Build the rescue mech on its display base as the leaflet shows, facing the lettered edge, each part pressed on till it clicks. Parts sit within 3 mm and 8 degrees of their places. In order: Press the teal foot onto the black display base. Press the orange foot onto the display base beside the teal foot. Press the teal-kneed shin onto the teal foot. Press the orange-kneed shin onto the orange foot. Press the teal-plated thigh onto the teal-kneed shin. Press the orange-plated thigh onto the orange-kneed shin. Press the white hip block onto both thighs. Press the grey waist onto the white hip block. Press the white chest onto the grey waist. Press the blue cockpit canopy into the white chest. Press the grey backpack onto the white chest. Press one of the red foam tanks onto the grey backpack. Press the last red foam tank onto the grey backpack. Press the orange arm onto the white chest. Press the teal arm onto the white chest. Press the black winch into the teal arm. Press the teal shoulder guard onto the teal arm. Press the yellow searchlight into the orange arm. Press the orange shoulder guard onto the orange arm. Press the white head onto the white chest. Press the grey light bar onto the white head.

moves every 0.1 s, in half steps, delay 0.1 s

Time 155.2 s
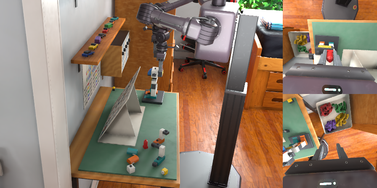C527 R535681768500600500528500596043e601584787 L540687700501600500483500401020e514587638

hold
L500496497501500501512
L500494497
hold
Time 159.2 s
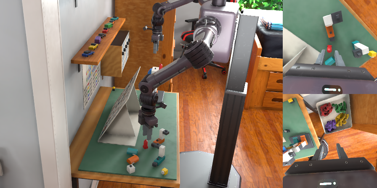C527 R535680768500600500528500596043e601584787 L518723569501600500546500411032e563602537

hold
hold
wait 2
L503498503
L503498505
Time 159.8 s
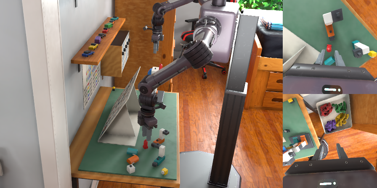C527 R535680768500600500528500596043e601584787 L518723568501600500547500412032e562602538

L503498503
hold
hold
L500506500
L500516500499502501500
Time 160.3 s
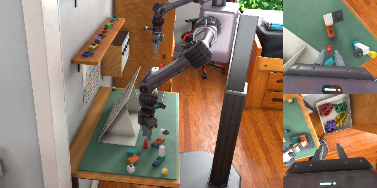C527 R535680768500600500528500596043e601584787 L518723569501600500547500412032e562602538

L499532501
L500542500500502500500
L500544500
L501540501501500501494
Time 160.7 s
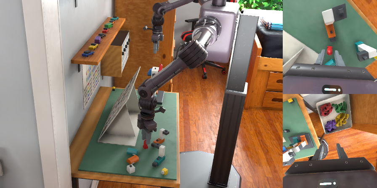C527 R535680768500600500528500596043e601584787 L517730569500600500546499411032e557603540

L501528501
L503516500
L503506500
L503500500500500500494
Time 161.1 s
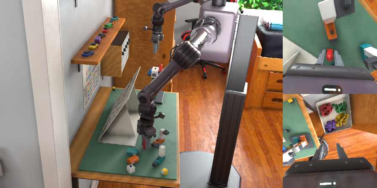C527 R535680768500600500528500596043e601584787 L517736569500600500546500411028e551605542

hold
L500498500500500500494
hold
hold
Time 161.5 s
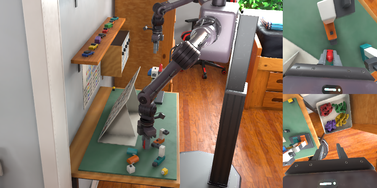C527 R535680768500600500528500596043e601584787 L518737569500600500546500411020e551605542

hold
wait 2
L501486501
L503474503
L508462515500494500500
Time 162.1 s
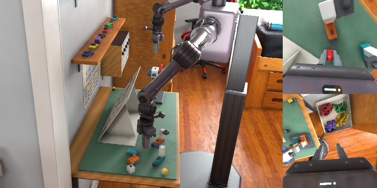C527 R535680768500600500528500596043e601584787 L517736569500600500546500411020e552605542

L512454535500486500500
L519446566500478500500
L526444591499476499500
L530444605499476499500
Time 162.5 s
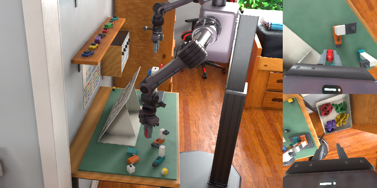C527 R535680768500600501528499596043e601584787 L520725580500600500557500418020e557603539

L530446610500476500500
L530446613500476500500
L527446613500476500500
L526444615500478500500
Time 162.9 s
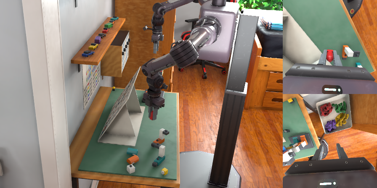C527 R535680768500600500528500596043e601584787 L526712604500600500571500429020e550604543

L524442613500478500500
L522440614500478500500
L520438615501480499500e398484610
L520438615500480497500e398452629
